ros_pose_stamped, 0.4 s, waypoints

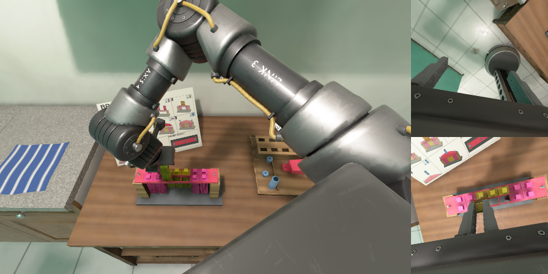R 490 -89 275, 37 -21 -91, -50 -87 0, 13. L 420 473 478, 0 0 -100, 0 -100 0, 110. Base. Head -30 50. Camera 117 -38 809, 56 -32 -77, -50 -87 0
right_pose: {position: {x: 0.4900, y: -0.0885, z: 0.2748}, orientation: {x: 0.943, y: -0.252, z: 0.210, w: 0.057}}
right_gripper: {position: 0.0129}
left_pose: {position: {x: 0.4196, y: 0.4732, z: 0.4785}, orientation: {x: 1.000, y: 0.000, z: 0.000, w: 0.000}}
left_gripper: {position: 0.1100}
base: {forward: 0.0000, left: 0.0000, turn_left: 0.000}
head: {pan: -0.523, tilt: 0.872}

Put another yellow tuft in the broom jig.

right_pose: {position: {x: 0.4902, y: -0.0882, z: 0.2005}, orientation: {x: 0.943, y: -0.252, z: 0.211, w: 0.056}}
right_gripper: {position: 0.0000}
left_pose: {position: {x: 0.4197, y: 0.4733, z: 0.4784}, orientation: {x: 1.000, y: 0.000, z: 0.000, w: 0.000}}
base: {forward: 0.0000, left: -0.0001, turn_left: 0.000}
